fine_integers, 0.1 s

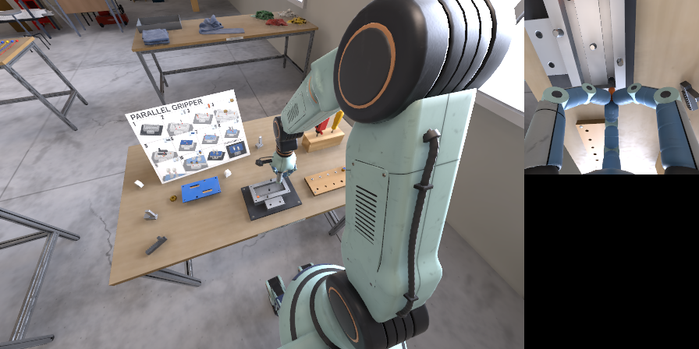R 404 -18 70, -1 0 -100, 82 -57 -1, 4, tips 0 -10 133, 9 5 133, -9 5 133. Base. Camera 41 187 658, 55 -19 -81, -32 -95 0
40444,-1788,7006,-27804,-14536,64,422,0,-1033,13257,891,512,13260,-852,467,13268,0,0,0

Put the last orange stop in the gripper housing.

40484,-1753,6794,-27782,-14476,19,0,0,-702,13021,393,220,12864,-310,149,12859,-7,16,0
